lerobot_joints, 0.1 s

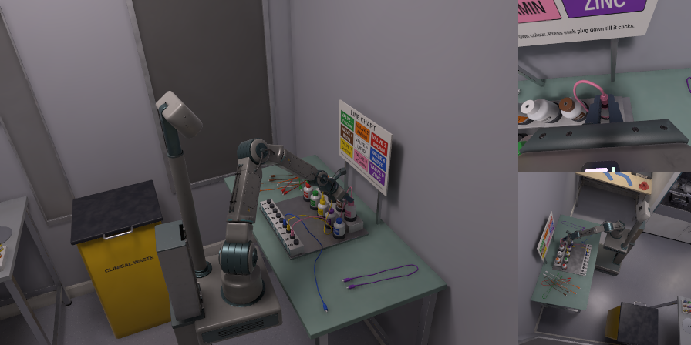R joints -66 45 -40 102 12 3 27, 628 331 170, 70 8 -71, 11 -99 0, 12. Torso joints 583. Base. Camera -49 -1080 1295, 16 83 -53, 97 -24 -9
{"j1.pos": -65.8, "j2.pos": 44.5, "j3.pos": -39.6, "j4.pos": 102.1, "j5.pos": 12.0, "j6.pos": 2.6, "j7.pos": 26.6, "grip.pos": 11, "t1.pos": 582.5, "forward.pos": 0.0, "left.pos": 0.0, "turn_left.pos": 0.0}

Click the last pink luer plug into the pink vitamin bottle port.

{"j1.pos": -66.0, "j2.pos": 44.5, "j3.pos": -39.7, "j4.pos": 102.1, "j5.pos": 12.0, "j6.pos": 2.7, "j7.pos": 26.6, "grip.pos": 26, "t1.pos": 582.8, "forward.pos": 0.0, "left.pos": 0.0, "turn_left.pos": 0.0}
